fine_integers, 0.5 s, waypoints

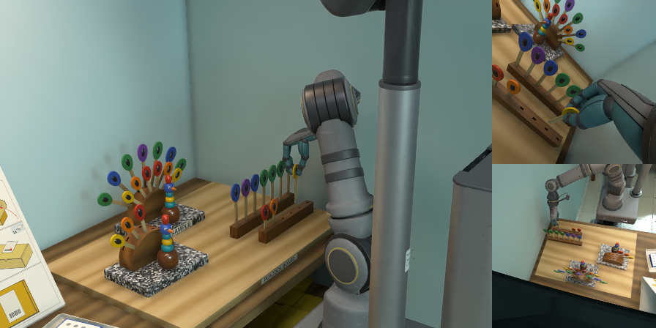R 387 -307 144, 0 3 -100, 100 0 0, 3, tips 13 33 105, 18 48 104, 3 49 104. Base. Camera -407 950 717, 56 -75 -35, -81 -59 -2
38693,-30725,14374,-22093,-22025,-309,302,1253,3299,10455,1840,4833,10445,315,4891,10357,0,0,0

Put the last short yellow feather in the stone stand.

41687,-19455,20177,-20186,-19743,-4226,0,1211,4239,10144,1795,4380,10278,345,4556,10240,-5,-15,-1
